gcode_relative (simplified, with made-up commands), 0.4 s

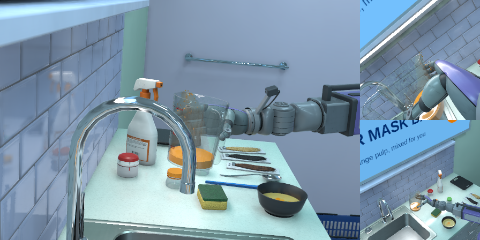R 543 579 1161, 12 98 -18, 99 -9 13, 93, tips 15 -13 121, 20 113 113, 3 106 122, -13 103 120, -28 100 99. Camera 158 1519 1436, 40 -88 -25, -90 -44 9

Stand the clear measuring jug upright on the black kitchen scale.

G91 G1 X-28.0 Y14.8 Z0.8 A0.6 B0.4 C7.9 S92.5
